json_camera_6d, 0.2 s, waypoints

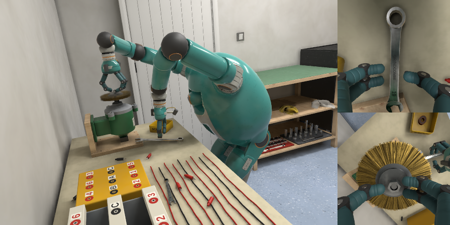R -253 -98 1156, 12 95 30, 95 -2 -30, 28, tips 0 -23 130, 12 21 131, -12 22 131. L -36 110 1177, 4 95 30, -9 31 -95, 30, tips 0 25 130, 12 -23 131, -12 -23 131. Base. Camera 1282, -12 -95 -29
{"right": {"position": [-0.253, -0.098, 1.156], "rotation": [0.278, -0.322, 0.905, 0.954, -0.021, -0.301], "gripper": 0.028, "thumb": [0.000, -0.023, 0.130], "index": [0.012, 0.021, 0.131], "middle": [-0.012, 0.022, 0.131]}, "left": {"position": [-0.036, 0.110, 1.177], "rotation": [0.995, -0.010, -0.098, -0.091, 0.306, -0.948], "gripper": 0.030, "thumb": [0.000, 0.025, 0.130], "index": [0.012, -0.023, 0.131], "middle": [-0.012, -0.023, 0.131]}, "base": [0.000, 0.000, 0.000]}

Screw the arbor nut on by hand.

{"right": {"position": [-0.252, -0.097, 1.157], "rotation": [-0.206, -0.276, 0.939, 0.971, -0.176, 0.162], "gripper": 0.026, "thumb": [0.000, -0.021, 0.130], "index": [0.012, 0.019, 0.131], "middle": [-0.012, 0.020, 0.131]}, "left": {"position": [-0.036, 0.110, 1.177], "rotation": [0.995, -0.010, -0.098, -0.091, 0.306, -0.948], "gripper": 0.030, "thumb": [0.000, 0.024, 0.130], "index": [0.012, -0.023, 0.131], "middle": [-0.012, -0.023, 0.131]}, "base": [0.000, 0.000, 0.000]}
